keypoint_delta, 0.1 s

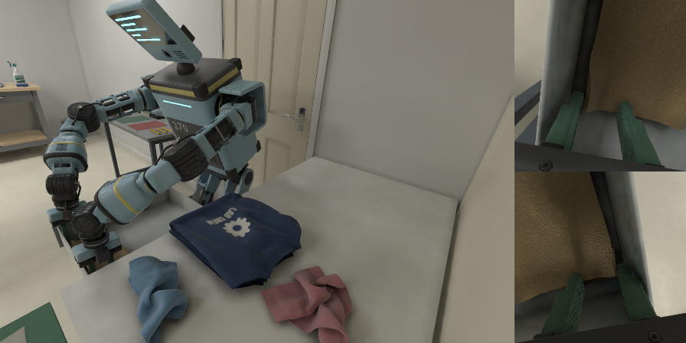R -643 623 701, -2 100 -8, -66 -7 -75, 36. L -455 629 546, -6 100 -3, 65 6 76, 36. Base. Camera 1353, 2 43 90, 100 -4 0

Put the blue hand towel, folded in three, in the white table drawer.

R499467502502500499502500499 L501466501498500498498500498 B500500500
